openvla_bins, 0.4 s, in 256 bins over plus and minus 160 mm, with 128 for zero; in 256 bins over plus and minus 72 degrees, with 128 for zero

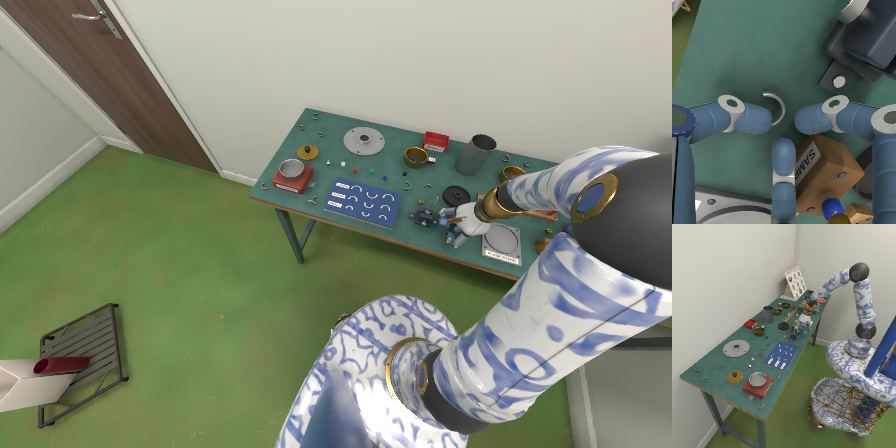R 351 21 688, -9 33 94, 33 -88 34, 20, tips 0 -18 133, 15 9 132, -15 9 132. Base. Camera 627, 0 -49 -87

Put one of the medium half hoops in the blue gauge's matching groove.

129 132 137 128 128 128 36 128 128 128 128 128 128 128 128 128 128 128 128
